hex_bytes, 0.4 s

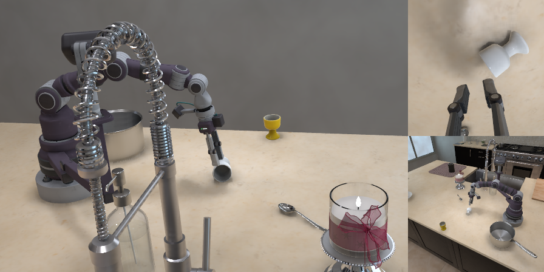R -19 585 1201, 16 99 1, 34 -6 94, 20. Camera 671, -4 40 91, 100 9 0

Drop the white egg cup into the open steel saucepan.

8418628237008BAE8D31C
